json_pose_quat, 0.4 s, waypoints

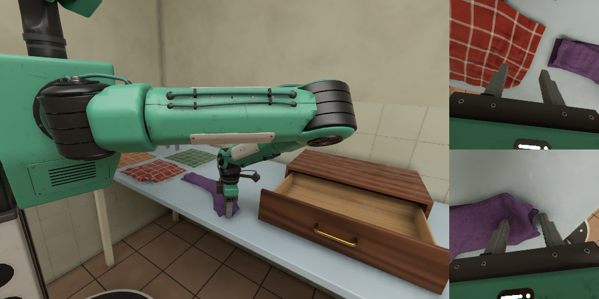R 475 -186 16, 3 4 -100, -57 -82 -5, 49. L 487 242 146, 1 0 -100, 37 -93 1, 51. Base. Camera 9 -666 462, 64 70 -31, 75 -66 4
{"right": {"position": [0.475, -0.186, 0.016], "rotation": [0.024, -0.953, 0.301, -0.006], "gripper": 0.049}, "left": {"position": [0.487, 0.242, 0.146], "rotation": [0.002, 0.982, 0.189, 0.004], "gripper": 0.051}, "base": [0.000, 0.000, 0.000]}

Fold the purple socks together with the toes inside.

{"right": {"position": [0.480, -0.178, 0.010], "rotation": [0.023, -0.953, 0.301, -0.006], "gripper": 0.021}, "left": {"position": [0.487, 0.242, 0.145], "rotation": [0.000, 0.982, 0.189, 0.003]}, "base": [0.000, 0.000, 0.001]}
